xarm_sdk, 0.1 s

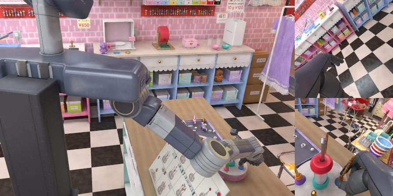R 400 -668 75, 26 23 -94, 71 -71 2, 3, tips 15 32 125, 16 58 125, 6 44 70, -10 40 63, -21 40 57. L 410 368 289, 0 0 -100, -92 -39 1, 96, tips 15 12 123, 21 -106 124, 4 -106 125, -13 -107 122, -28 -104 102. Base. Camera -608 -390 858, 88 16 -44, 19 -98 3
right.set_servo_cartesian([399.7, -668.4, 74.9, 178.8, -20.4, 45.4])
right.set_gripper_position(31)
right.move_thumb(15.4, 32.1, 124.7)
right.move_index(16.2, 57.6, 125.4)
right.move_middle(5.9, 43.6, 70.4)
right.move_ring(-9.7, 40.1, 62.8)
right.move_little(-21.4, 40.1, 56.7)
left.set_servo_cartesian([410.1, 368.3, 289.4, 179.7, -0.1, -66.9])
left.set_gripper_position(850)
left.move_thumb(15.0, 12.0, 123.1)
left.move_index(21.1, -105.7, 124.2)
left.move_middle(4.0, -106.2, 125.3)
left.move_ring(-12.6, -106.9, 121.5)
left.move_little(-28.2, -104.4, 102.2)
base.move(0.0, 0.0, 0.0)

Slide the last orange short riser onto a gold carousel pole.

right.set_servo_cartesian([399.6, -668.4, 74.8, 178.9, -20.3, 45.4])
right.set_gripper_position(0)
right.move_thumb(16.4, 34.1, 124.7)
right.move_index(16.2, 56.6, 125.4)
right.move_middle(5.8, 43.3, 70.9)
right.move_ring(-9.8, 40.2, 62.7)
right.move_little(-21.2, 40.1, 56.7)
left.set_servo_cartesian([410.4, 368.2, 289.4, 179.6, -0.1, -66.9])
base.move(0.2, 0.1, 0.0)
